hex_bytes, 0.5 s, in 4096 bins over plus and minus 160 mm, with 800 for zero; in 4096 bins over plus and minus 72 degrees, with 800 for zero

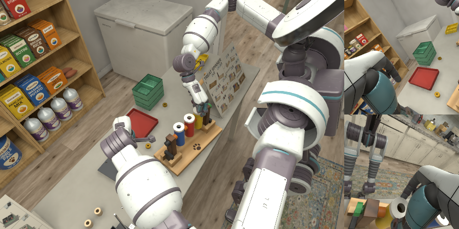R 85 871 770, -1 100 2, 44 2 -90, 33, tips 22 20 153, 22 90 154, 9 56 79. L -217 753 529, -5 98 21, 32 21 -92, 46, tips 21 -12 153, 21 -103 154, 9 -54 93. Base. Camera 1907, -4 76 65, 100 6 0

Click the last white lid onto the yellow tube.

87E75D55D8028008559BF7EF7BC8018048928018007EC89B8008008008008008009C9800800800800800800800800800800800800
